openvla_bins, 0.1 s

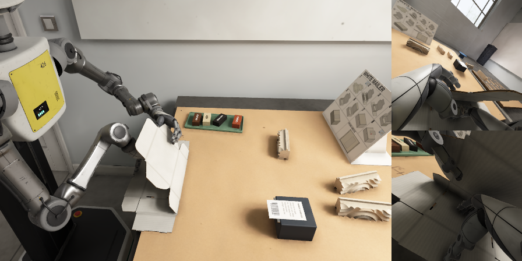R -186 161 1162, 1 77 64, 100 5 -8, 104, tips 9 -10 133, 25 112 135, 6 113 135, -11 114 132. L -125 33 1147, -7 83 -55, -99 -2 10, 43, tips 14 -21 134, 25 -80 135, 6 -81 135, -11 -80 131. Base. Camera 805, -2 -83 -56

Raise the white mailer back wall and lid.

128 128 128 128 128 128 255 128 128 128 128 128 128 128 128 128 128 128 128 138 125 125 127 121 132 106 128 128 128 128 128 128 128 128 128 128 127 129 128 128 128
